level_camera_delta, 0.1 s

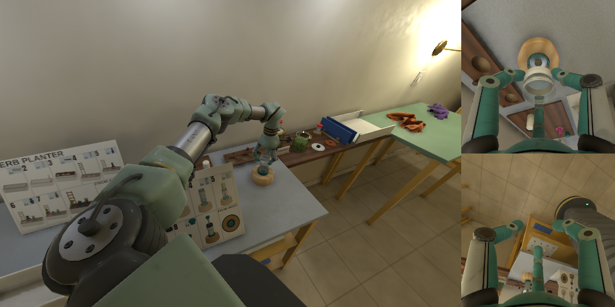R 614 374 41, 0 100 0, -96 0 -29, 55, tips 0 -36 147, 31 18 147, -31 18 147. L 169 533 592, 0 100 -1, 47 -1 -88, 48, tips 0 32 145, 24 -18 145, -30 -15 145. Base. Head 44 40. Camera 673, 0 64 76, 100 0 0

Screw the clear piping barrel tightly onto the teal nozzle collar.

R500500500500500500499t500500500i500500500m500500500 L499499500500500500487t500497498i497501499m503502499 B500500500
